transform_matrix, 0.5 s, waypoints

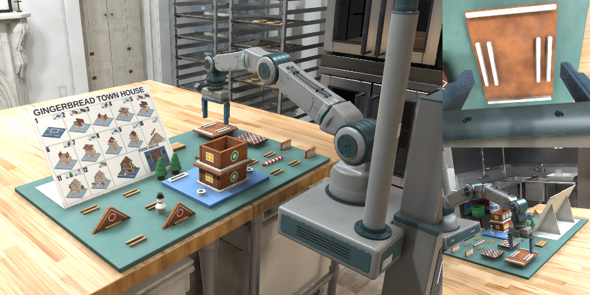R 754 -111 986, 0 0 -100, 100 2 0, 110. Base. Camera -483 1089 1547, 66 -66 -37, -71 -71 0
matrix: -0.015 1.000 -0.003 0.754 1.000 0.015 -0.001 -0.111 -0.001 -0.003 -1.000 0.986; gripper: 0.110
base: 0.000 0.000 0.000

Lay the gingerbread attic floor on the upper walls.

matrix: -0.013 1.000 -0.001 0.753 1.000 0.013 -0.002 -0.110 -0.002 -0.001 -1.000 0.954
